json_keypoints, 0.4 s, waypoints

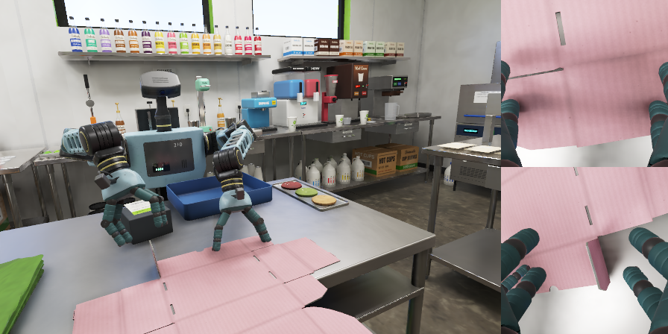R 713 -178 121, 42 24 -87, -27 -89 -37, 69, tips 19 -43 131, 19 43 131, -19 42 131, -19 -43 131. L 702 55 23, 46 -8 -88, -17 -99 0, 112, tips 19 66 131, 19 -66 131, -19 -67 131, -19 67 131. Base. Camera 1343 -209 390, -88 41 -24, 43 90 -5
{"right": {"points": [662.1, -207.1, 226.1, 724.7, -138.4, 137.9, 700.7, -217.8, 104.4], "thumb": [18.6, -43.0, 131.3], "index": [18.6, 42.6, 131.2], "middle": [-18.6, 42.4, 131.4], "ring": [-18.6, -42.6, 131.2]}, "left": {"points": [646.1, 65.0, 129.4, 690.3, -9.6, 23.4, 713.0, 120.1, 23.5], "thumb": [18.6, 66.1, 131.1], "index": [18.6, -66.1, 131.0], "middle": [-18.6, -66.7, 131.3], "ring": [-18.6, 66.6, 131.1]}, "base": [0.0, 0.0, 0.000]}

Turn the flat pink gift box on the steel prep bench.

{"right": {"points": [655.4, -173.2, 221.3, 707.0, -119.8, 116.9, 700.3, -208.7, 106.7], "thumb": [18.6, -43.2, 131.3], "index": [18.6, 43.1, 131.5], "middle": [-18.6, 42.7, 131.4], "ring": [-18.6, -43.1, 131.5]}, "left": {"points": [647.0, 64.6, 120.6, 691.4, -10.1, 14.9, 713.6, 119.7, 14.4], "middle": [-18.6, -57.5, 134.7], "ring": [-18.6, 58.9, 133.9]}, "base": [-0.1, -0.1, 0.000]}
